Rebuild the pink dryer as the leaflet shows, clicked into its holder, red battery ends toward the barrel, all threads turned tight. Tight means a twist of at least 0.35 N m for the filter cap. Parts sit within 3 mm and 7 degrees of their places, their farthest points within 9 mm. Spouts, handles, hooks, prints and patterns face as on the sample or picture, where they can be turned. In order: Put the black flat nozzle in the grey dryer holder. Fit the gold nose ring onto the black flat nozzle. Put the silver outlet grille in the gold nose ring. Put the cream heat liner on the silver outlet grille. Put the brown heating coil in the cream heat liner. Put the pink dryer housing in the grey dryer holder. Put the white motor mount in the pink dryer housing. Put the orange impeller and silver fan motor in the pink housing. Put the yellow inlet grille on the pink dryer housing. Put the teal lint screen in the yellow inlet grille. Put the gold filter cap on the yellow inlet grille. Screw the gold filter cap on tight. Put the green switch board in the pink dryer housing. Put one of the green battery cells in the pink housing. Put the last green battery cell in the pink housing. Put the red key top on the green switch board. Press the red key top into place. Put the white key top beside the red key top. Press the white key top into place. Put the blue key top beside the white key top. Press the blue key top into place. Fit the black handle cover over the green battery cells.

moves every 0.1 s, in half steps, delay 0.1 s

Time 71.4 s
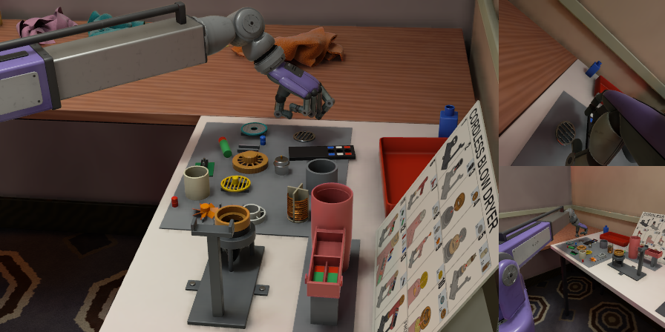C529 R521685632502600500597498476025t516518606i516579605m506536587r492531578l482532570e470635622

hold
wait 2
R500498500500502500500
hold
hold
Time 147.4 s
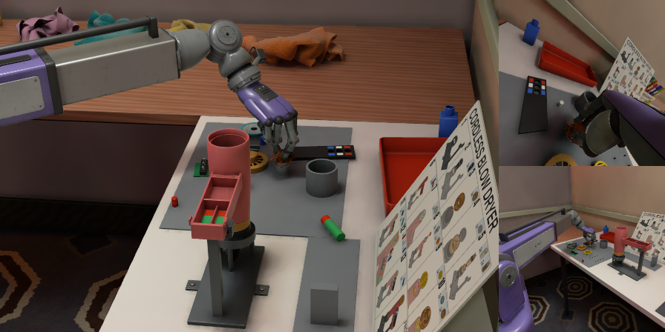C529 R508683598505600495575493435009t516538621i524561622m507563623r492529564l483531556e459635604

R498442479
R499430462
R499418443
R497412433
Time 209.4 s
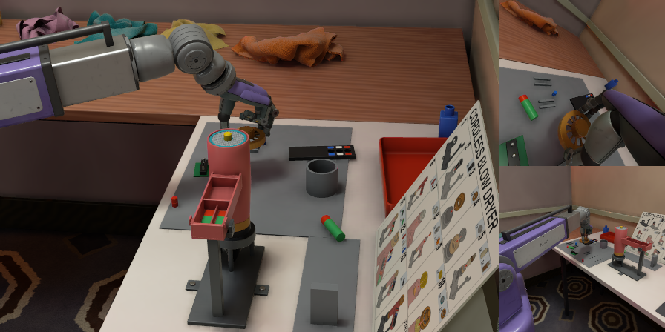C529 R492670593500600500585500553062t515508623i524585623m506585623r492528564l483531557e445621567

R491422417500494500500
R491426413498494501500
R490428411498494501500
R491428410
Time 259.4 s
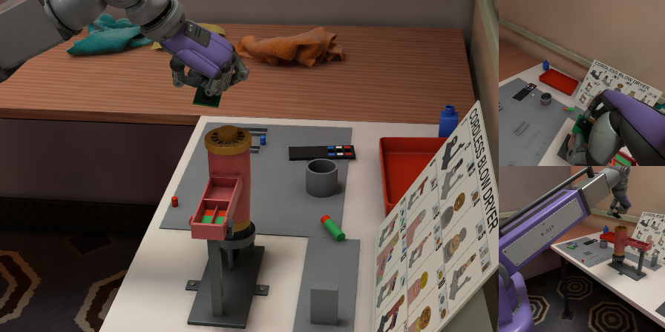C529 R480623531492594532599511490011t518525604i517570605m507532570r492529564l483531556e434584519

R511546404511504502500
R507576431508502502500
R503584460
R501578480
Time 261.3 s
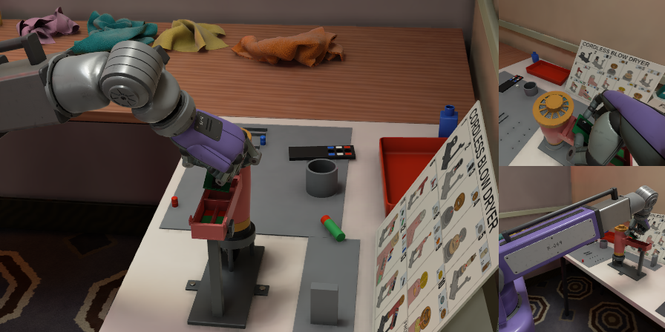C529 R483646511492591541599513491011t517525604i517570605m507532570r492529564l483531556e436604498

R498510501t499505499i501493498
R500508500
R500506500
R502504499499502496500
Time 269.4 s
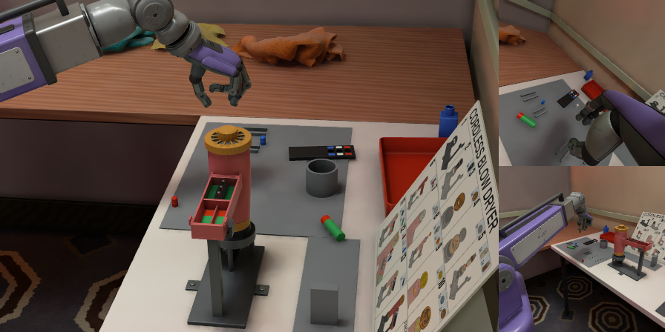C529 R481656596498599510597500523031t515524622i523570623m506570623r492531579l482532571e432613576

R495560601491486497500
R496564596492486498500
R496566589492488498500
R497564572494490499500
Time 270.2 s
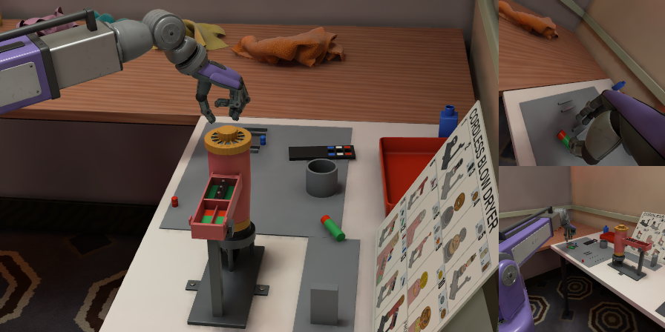C529 R480678625500600500593500536031t515524622i524570623m506571623r492531578l482532570e434630599

hold
hold
hold
R499498498
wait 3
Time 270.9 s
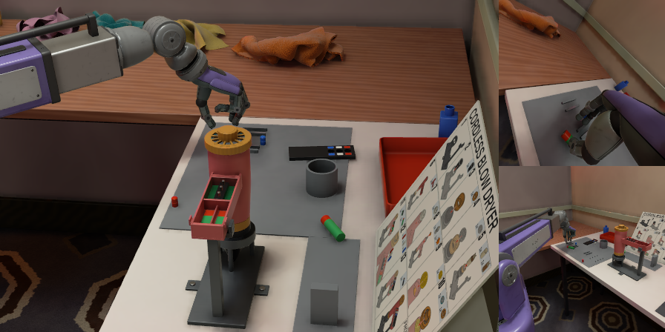C529 R480681626500600500593500536031t515524622i524570623m506571623r492531578l482532570e433632600

R499512498
R498528497
R498536497
R498534497
R499530498
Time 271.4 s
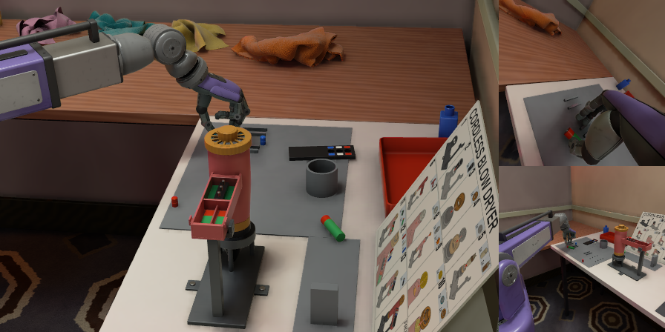C529 R480687626500600500593500536031t515524622i524570623m506571623r492531578l482532570e433637600

R499526498
R499520498
R499512498
R499506498
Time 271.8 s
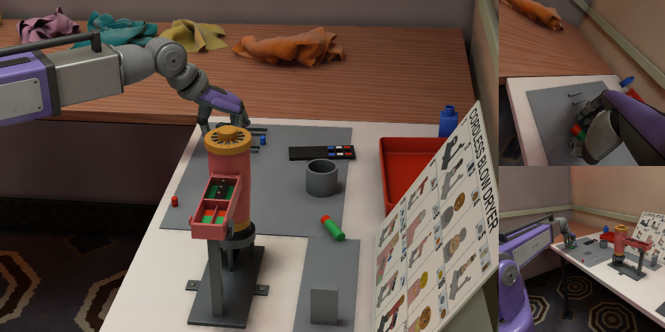C529 R480691626500600500593500536031t515524622i524570623m506571623r492531578l482532570e433640600

hold
hold
Rt500502500i500496500m500498500
Rt500505500i500493500m500495500
Ri500492499
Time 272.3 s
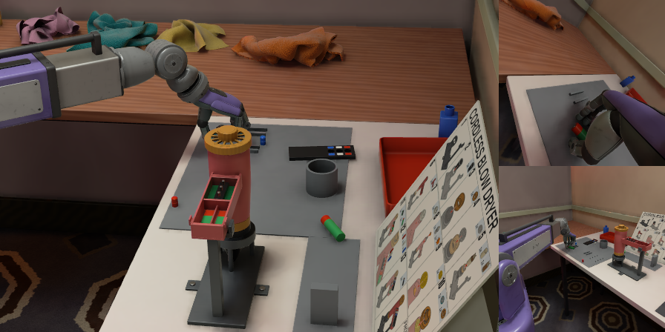C529 R480692626500600500593500536030t515525622i524568623m506570623r492531578l482532570e433641600

Rt500505500i500493499m500495500
Rt500505500i500495499m500495500
Rm500495500
Rt500505500m500495500
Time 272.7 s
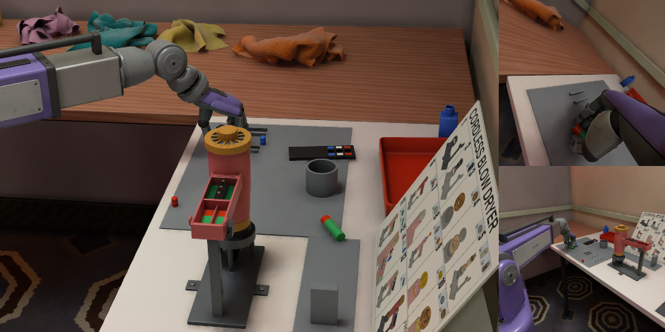C529 R480692626500600500593500536019t515528622i524561622m506564623r492531578l482532570e433641600

Rt500501500i500503501m500495500
Rm500495500
R500500500499500498500m500495500
Rt500511497i499497499m500497498r500500498l501500499
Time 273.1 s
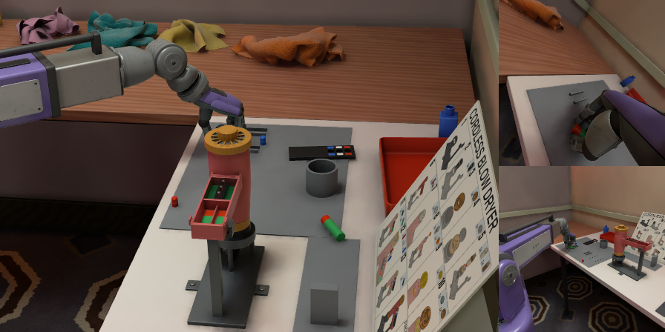C529 R480692626500600500593500536017t515528623i524563623m506558623r492531578l482532570e433641600

Rt501519493i499493498m500495496r500499496l501499497
Rt502526490i499490497m499492495l502499496
R499500498t502521492i499491498m499489495r500499496l502499496
Rm499488495r500499496l502500496
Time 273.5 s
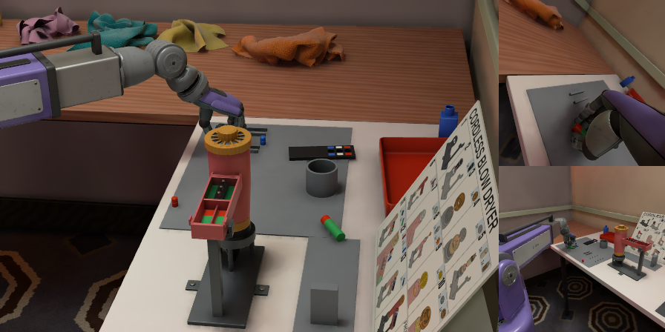C529 R480692626500600500593500536012t516533621i523561622m506559623r492530576l482531568e433641600

Rr500499496l501499496
R499496498m500488494r500499496l501499496
R499482498r500499496l501499496
R498462497r500499496
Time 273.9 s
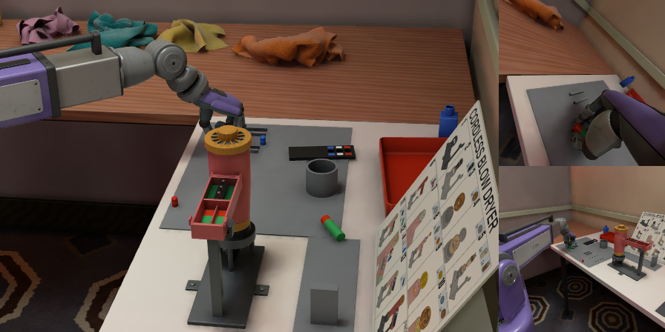C529 R480692626500600500593500536012t516533622i523561622m506559623r492529572l483530563e433641600

R496440486r500499496l500500498
R497424473500502500500r500499496l500501498
R494414454500504500500
R492410436500506500500r500500496l500501499
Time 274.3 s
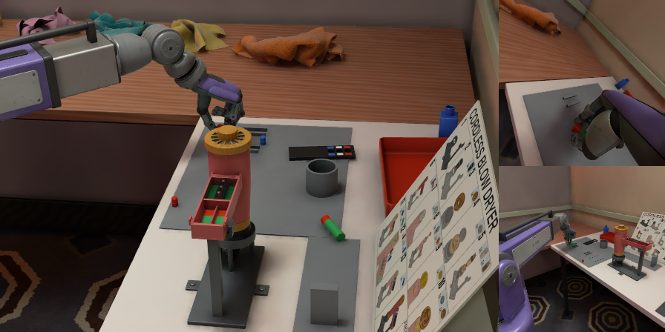C529 R479682624500600500593500536012t516533622i523560622m507559623r492528568l483530559e432633598

R487414422500506500500
R489418414500506500500
R490422408500506500500
R492424405500508500500
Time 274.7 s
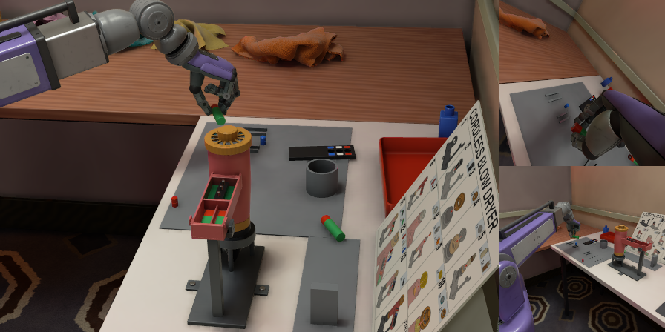C529 R477663607500600500595500531012t516533622i523560622m507559623r492528565l483531557e429616583

R493430402498508501500
R494434399498508501500
R494436396500508500500
R496438395500510500500
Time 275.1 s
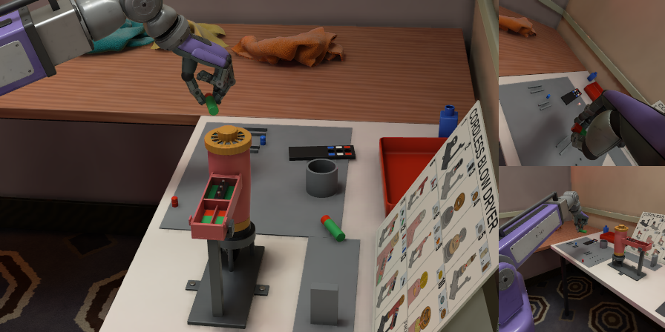C529 R476651590500600500596500527012t516533622i523560622m507559623r492528565l483531557e427608572

R498442394498510501500
R501446392498510501500
R501450389498508501500
R503452388500510500500
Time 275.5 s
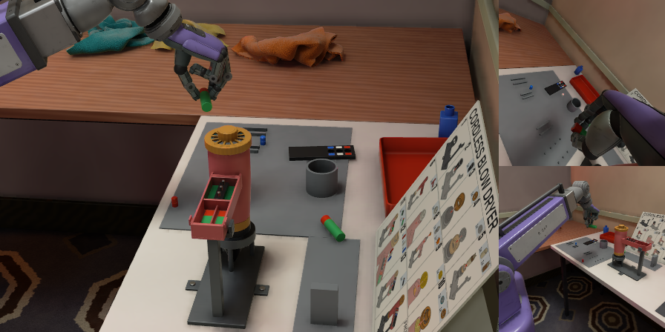C529 R476640570500600500598500521012t516533622i523560622m507559623r492528565l483531557e426599556

R505456387499510498500
R506460386497510499500
R508464385498510501500
R511470385498510501500
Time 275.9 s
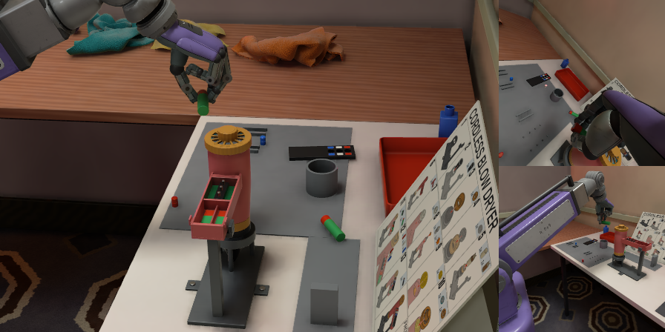C529 R477631547500600500599500515012t516533622i523560622m507559623r492528565l483531557e427592539

R514476383500510500500
R516482382499510498500
R519494383497510499500
R520508384498510501500
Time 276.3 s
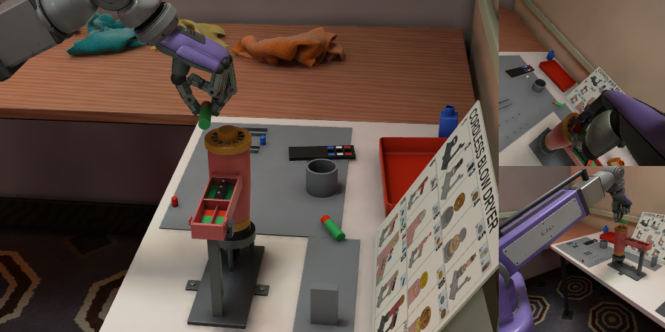C529 R480626525500600500600500508012t516533622i523560622m507559623r492528565l483531557e430587522

R519532394500510500500
R517552405499508498500
R511564433497506499500
R507566460
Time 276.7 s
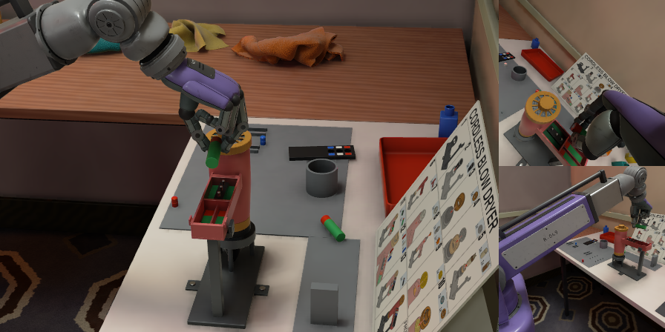C529 R484632503500600501600500502012t516533622i523560622m507559623r492528565l483531557e434591506

R502558482
R500542493
R499522498
Rt502519493m498488494r500501498l501500500
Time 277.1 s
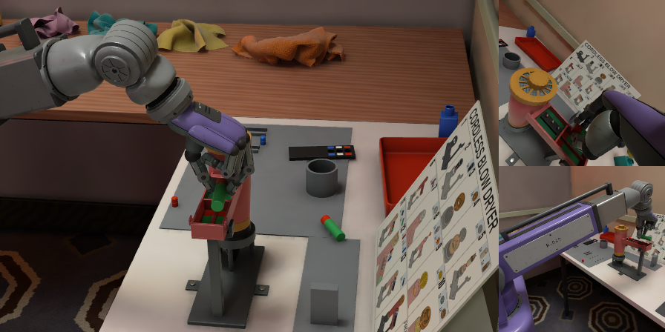C529 R485644498500600500600500500012t516533622i523560622m507559623r492528565l483531557e435602502

hold
hold
hold
R497498499500502500500
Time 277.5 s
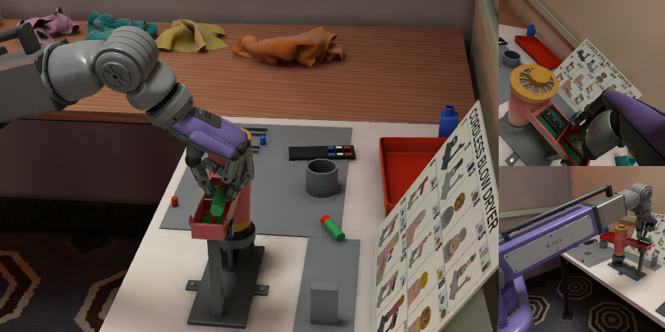C529 R485645498500600499600500500012t516532622i523560622m505558622r492529564l483531557e435602502

hold
hold
hold
R497500499499506498500
R497504502494516499500
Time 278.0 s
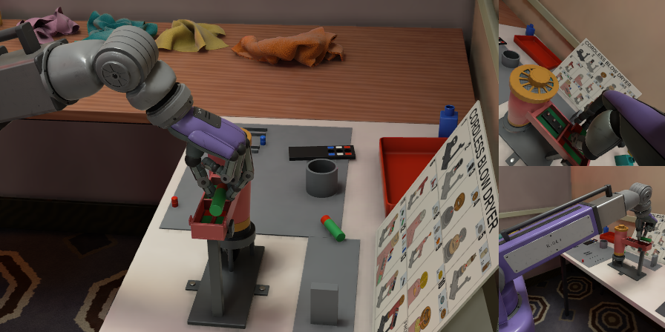C529 R485645498500600499600500499012t516532622i523560622m505558622r492529564l483531557e434602503

R495508503493524500500
R495510503496518501500
R497510502
R499508498
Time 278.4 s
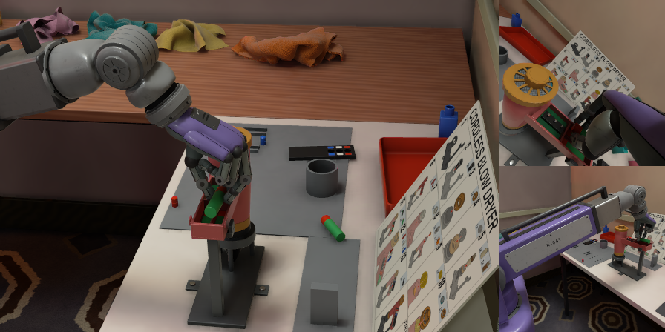C529 R484646498499600496599500487012t516532622i523560622m505558622r492529564l483531557e433603507

R499504498
hold
hold
Rt501512496i499495498m501494497
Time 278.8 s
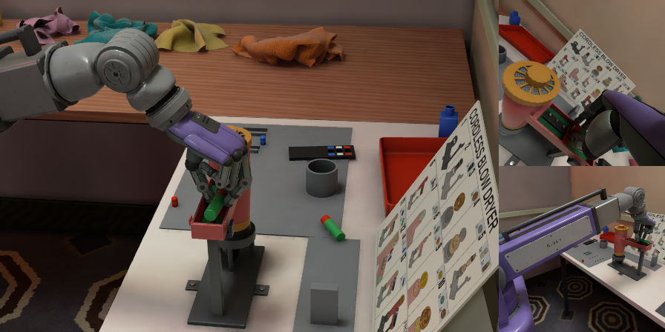C529 R484647498500600496599500487012t516532622i523560622m505558622r492529564l483531557e433604507

Rt500502500i500499500m500499500r500500499
Rt500499500i500501500m500501500r500500501
Rr499500500
Rt500500499i500501500m500502500r500500499
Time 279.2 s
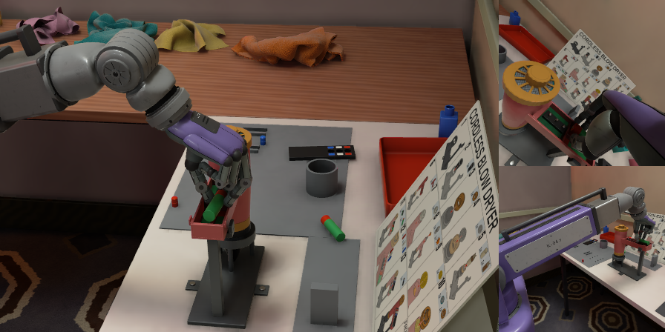C529 R484647498500600496599500487015t516530623i523561623m505558622r493529565l483531557e433604507

Rt500500499i500501500r500500499
R499500498t500497499i500504500m499506500
Rt500495500i500508500m500510501r500500503l500499504
Rt499497500i500508500m501512501r499499506l499500508
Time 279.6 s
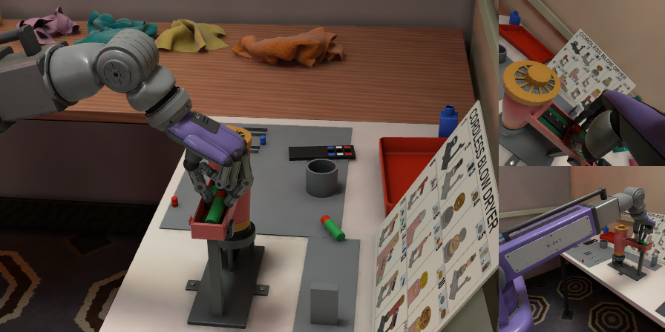C529 R484647498500600496599500487019t516528622i523564623m505561622r493529565l483531557e433604507

Ri500504500m502506501r499502509l499500506
R497496499t500499500i500501500l499502509
R493488497502502499500t500496500i500503500m501503500r500501504
R488480493504504499500t500494500i500506500m500505500r500501504l500502506
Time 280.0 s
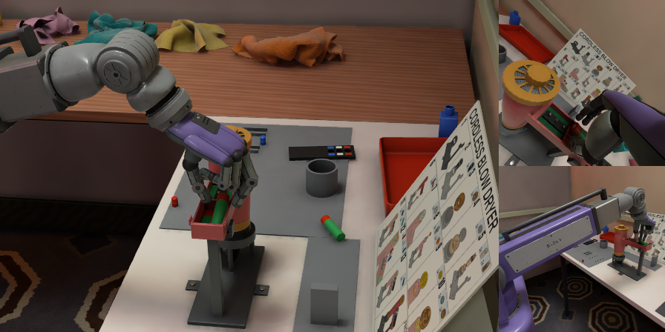C529 R484647498499600496599500487029t515526622i523569623m506570623r492530574l482531566e433604507

R478482488504506499500
R469488485506506498500
R463498484504504499500m500501500r499501501
R465504483l500500501
